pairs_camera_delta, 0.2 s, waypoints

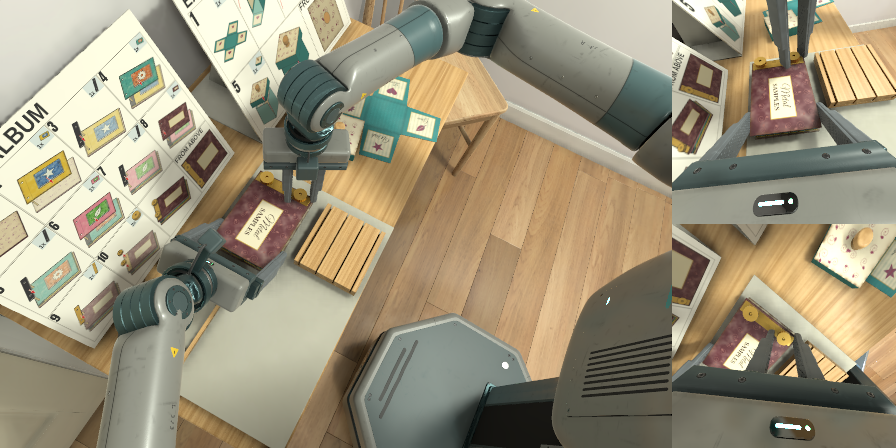R -65 -55 777, -13 42 90, 99 -1 15, 35. L -153 33 746, 24 -27 93, 88 46 -10, 116. Base. Camera 732, 13 -42 -90

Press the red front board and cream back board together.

R: position x=+1 y=-4 z=-7 rotation rx=+0.0 ry=+0.0 rz=-0.1 | L: position x=+0 y=+0 z=+0 rotation rx=+0.4 ry=-0.5 rz=+0.3 grip=+12 | base forward=+0 left=+0 turn_left=+0.0
